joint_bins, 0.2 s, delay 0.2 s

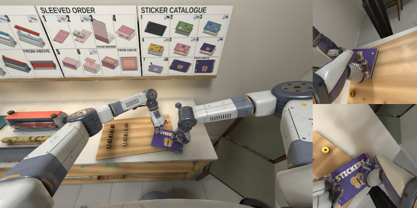R joints 91 40 -118 121 75 -69 166, 405 -118 50, -7 56 -83, 11 -82 -56, 13, tips 15 33 124, 24 60 125, 6 60 125, -10 40 66, -21 39 59. L joints 66 10 -80 65 105 -92 -101, 472 -20 46, -3 -2 -100, 90 44 -4, 11, tips 16 -35 124, 24 -61 125, 6 -61 125, -10 -42 56, -22 -41 51. Torso joints 728. Base. Head -3 45. Camera 129 -3 622, 70 -3 -71, -4 -100 0

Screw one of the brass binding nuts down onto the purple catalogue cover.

128 128 128 128 128 128 128 59 128 128 128 128 128 128 128 128 128 128 128 128 128 128 128 139 113 104 117 130 116 81 0 128 128 128 128 128 128 128 128 128 128 128 128 128 128 128 127 128 128 128 128 128
